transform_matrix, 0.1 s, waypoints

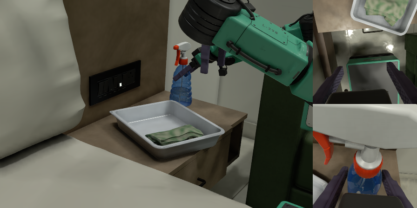R 700 -330 127, 71 0 -70, 0 -100 0, 61. L 389 40 315, 0 0 -100, 0 -100 0, 80. Camera -94 1007 624, 52 -77 -37, -82 -57 5
right matrix: 0.700 0.000 0.714 0.700 0.000 -1.000 0.000 -0.330 0.714 0.000 -0.700 0.127; gripper: 0.061
left matrix: 1.000 0.000 -0.004 0.389 0.000 -1.000 0.002 0.040 -0.004 -0.002 -1.000 0.315; gripper: 0.080

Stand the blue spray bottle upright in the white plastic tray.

right matrix: 0.697 0.007 0.717 0.665 0.004 -1.000 0.006 -0.329 0.717 -0.001 -0.697 0.182; gripper: 0.051
left matrix: 1.000 0.000 -0.001 0.388 0.000 -1.000 0.001 0.040 -0.001 -0.001 -1.000 0.315
